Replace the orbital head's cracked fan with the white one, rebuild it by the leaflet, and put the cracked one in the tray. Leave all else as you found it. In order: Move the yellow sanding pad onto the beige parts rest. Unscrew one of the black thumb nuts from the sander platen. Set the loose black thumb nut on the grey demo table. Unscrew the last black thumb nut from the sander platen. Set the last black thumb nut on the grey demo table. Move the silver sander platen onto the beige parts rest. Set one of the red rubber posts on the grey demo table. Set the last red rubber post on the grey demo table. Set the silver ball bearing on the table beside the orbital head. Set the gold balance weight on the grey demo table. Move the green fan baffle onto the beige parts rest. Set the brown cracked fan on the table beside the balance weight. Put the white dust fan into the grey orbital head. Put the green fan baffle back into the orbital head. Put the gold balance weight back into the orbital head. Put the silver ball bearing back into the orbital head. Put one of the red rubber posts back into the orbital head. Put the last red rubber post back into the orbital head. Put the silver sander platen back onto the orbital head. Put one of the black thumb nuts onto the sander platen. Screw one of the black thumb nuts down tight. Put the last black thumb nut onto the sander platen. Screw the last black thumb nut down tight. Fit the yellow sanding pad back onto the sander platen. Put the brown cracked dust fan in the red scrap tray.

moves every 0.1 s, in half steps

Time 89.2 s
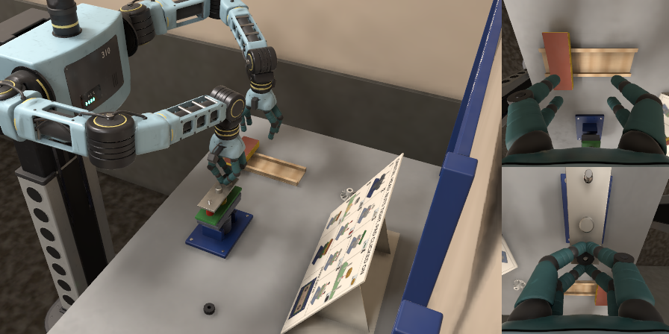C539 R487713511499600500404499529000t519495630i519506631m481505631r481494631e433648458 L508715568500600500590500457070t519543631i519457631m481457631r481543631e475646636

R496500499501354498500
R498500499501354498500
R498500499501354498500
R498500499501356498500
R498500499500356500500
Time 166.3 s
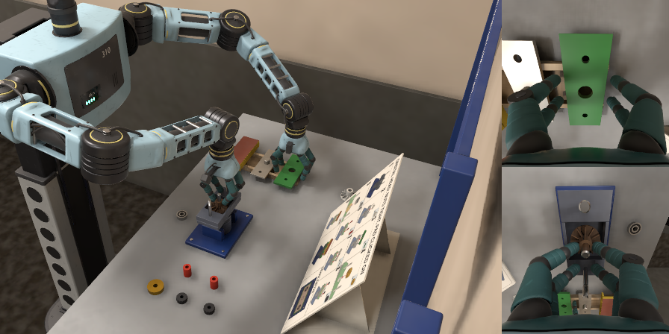C539 R484724505500600500409500542015t519485630i519516631m481515630r481485630e430653453 L533746559500600500590500457068t519542631i519458631m481458631r481542631e486659610

R496474499 L496468501
R496452499 L489438503
R496436499 L474408508
R496428499 L455390515
R496424499 L435382523
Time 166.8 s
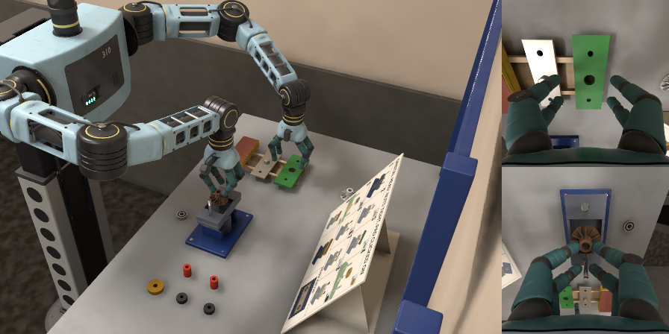C539 R484715505500600500409500543014t519485631i519516631m481513630r481487630e429648452 L530733560501600500591499457068t519542631i519458631m481458631r481542631e485653617

R494424498 L421380528
R493424496 L413380532
R482430485 L413384532
R461442466 L418392530e461466559
R436460445e449476439 L429408525
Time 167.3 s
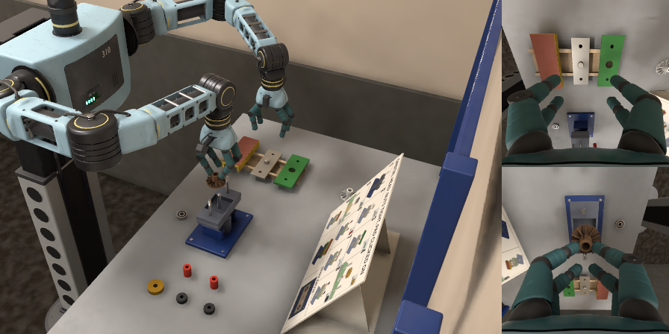C539 R482700503501600500409501542014t519486631i519516631m481513630r481487630e427642449 L515710566501600499591498458068t519542631i519458631m481458631r481542631e477645633

R411478424e426482418 L446432518
R397492411t500504498i500493498m500499499r500501499 L463456509
R389504404501500503500
R392524407 L489492501
R401554418
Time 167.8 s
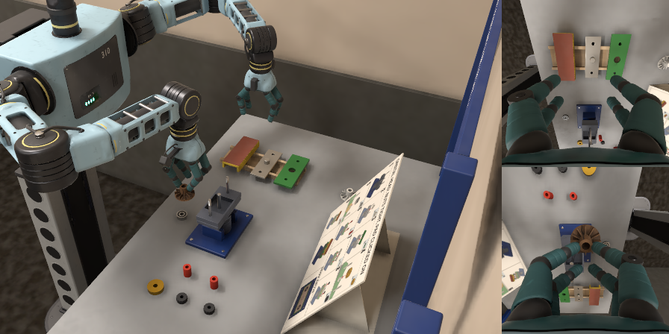C539 R463698486501600500409501542014t519486631i519516631m481512629r481488629e408640431 L508700568500600500590500457068t519542631i519458631m481458631r481542631e474642637

R417588432
R438616452
R456634466
R468638477e480550491
R474630483e494544500
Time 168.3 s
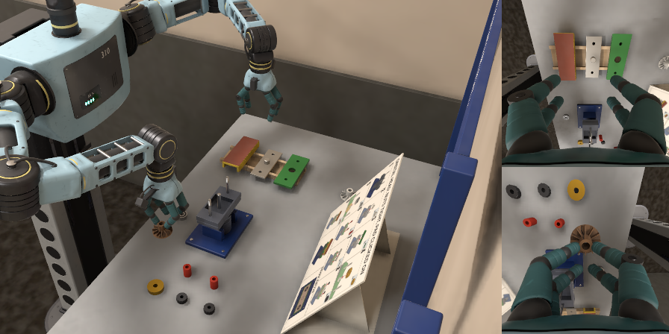C539 R451719476500600501409500542014t519486631i519516631m481511629r481488629e396650424 L507700568500600500590500457068t519542631i519458631m481458631r481542631e474642637

R480612489
R485596493
R491584497
R494574498
R496564499
